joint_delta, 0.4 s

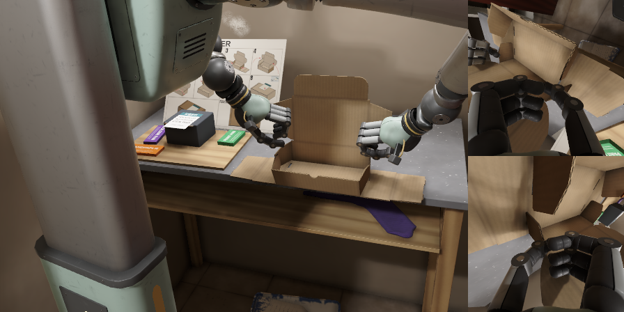R joints 59 70 -99 93 -22 21 7, 495 -297 68, 27 65 -71, -35 75 56, 0, tips 0 6 141, 23 11 109, 0 11 108, -23 11 108. L joints 81 17 -121 115 -27 -41 98, 416 -88 104, 34 -47 -81, -26 78 -56, 0, tips 0 1 145, 23 -11 108, 0 -12 108, -23 -11 108. Torso joints 840. Base. Camera -510 -555 594, 75 49 -45, 51 -86 -9

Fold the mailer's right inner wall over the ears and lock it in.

R495491497490501500500510t500476510i500500500m500501500r500500500 L458625473554682506435500t500499500i500500500m500500500r500500500 B500500500
